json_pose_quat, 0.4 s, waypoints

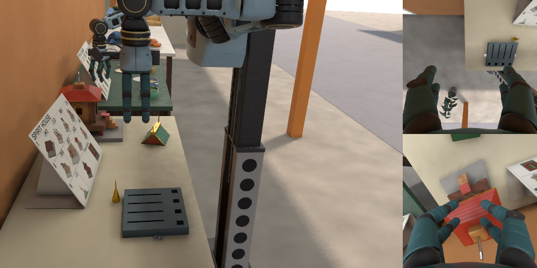R 459 -422 1020, 1 -1 -100, 38 92 -1, 37, tips 18 -27 131, 19 26 131, -19 27 131, -19 -27 131. L 303 505 1216, 0 0 -100, 0 -100 0, 112, tips 19 66 131, 19 -66 131, -19 -66 131, -19 66 131. Base. Camera 305 1296 1500, -17 -90 -40, -99 16 6
{"right": {"position": [0.459, -0.422, 1.020], "rotation": [0.004, 0.195, 0.981, -0.004], "gripper": 0.037, "thumb": [0.018, -0.027, 0.131], "index": [0.019, 0.026, 0.131], "middle": [-0.019, 0.027, 0.131], "ring": [-0.019, -0.027, 0.131]}, "left": {"position": [0.303, 0.505, 1.216], "rotation": [0.001, 1.000, 0.000, -0.001], "gripper": 0.112, "thumb": [0.019, 0.066, 0.131], "index": [0.019, -0.066, 0.131], "middle": [-0.019, -0.066, 0.131], "ring": [-0.019, 0.066, 0.131]}, "base": [0.000, 0.000, 0.000]}

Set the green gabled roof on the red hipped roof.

{"right": {"position": [0.362, -0.391, 0.954], "rotation": [-0.001, 0.493, 0.870, -0.003], "gripper": 0.038, "thumb": [0.018, -0.028, 0.131], "index": [0.019, 0.027, 0.131], "ring": [-0.019, -0.028, 0.131]}}
